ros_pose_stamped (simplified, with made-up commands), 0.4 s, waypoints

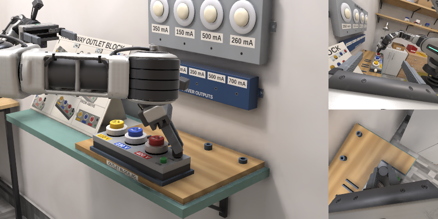R 441 -276 93, 34 -31 -89, -67 -74 0, 24. L 386 206 293, 8 -99 -7, -100 -8 1, 110. Camera -225 -1053 506, 60 74 -30, 78 -63 0
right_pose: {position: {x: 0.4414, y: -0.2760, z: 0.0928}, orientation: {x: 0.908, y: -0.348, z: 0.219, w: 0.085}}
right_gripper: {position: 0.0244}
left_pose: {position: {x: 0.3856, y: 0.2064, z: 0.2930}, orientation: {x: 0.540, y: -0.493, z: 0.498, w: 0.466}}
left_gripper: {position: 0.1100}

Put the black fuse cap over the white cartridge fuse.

right_pose: {position: {x: 0.4414, y: -0.2753, z: 0.0928}, orientation: {x: 0.803, y: -0.548, z: 0.193, w: 0.133}}
right_gripper: {position: 0.0136}
left_pose: {position: {x: 0.3856, y: 0.2065, z: 0.2930}, orientation: {x: 0.541, y: -0.493, z: 0.498, w: 0.466}}
